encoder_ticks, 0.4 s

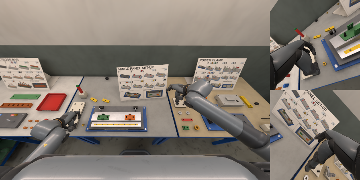R joints -4 65 -19 132 36 -59 34, 481 -264 190, 0 -1 -100, 97 26 0, 96, tips 17 -13 122, 29 106 123, 6 107 125, -18 107 121. L joints -46 45 1 131 19 -44 30, 337 399 91, -1 0 -100, -99 -12 1, 15, tips 17 -24 108, 26 -67 109, 6 -44 75, -13 -40 67. Torso joints 817. Base. Head 0 52. Camera 125 0 715, 61 0 -79, 0 -100 0
1998,2787,1832,3547,2462,1377,2435,96,17,-13,122,29,106,123,6,107,125,-18,107,121,1526,2559,2059,3534,2261,1547,2391,15,17,-24,108,26,-67,109,6,-44,75,-13,-40,67,817,0,0,2048,2048,2640

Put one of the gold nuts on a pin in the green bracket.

1997,2788,1832,3547,2462,1378,2435,96,17,-13,122,29,106,124,6,107,125,-18,107,121,1556,2541,2022,3418,2258,1634,2351,12,17,-26,107,26,-65,109,6,-44,74,-13,-40,66,817,0,0,2048,2048,2640
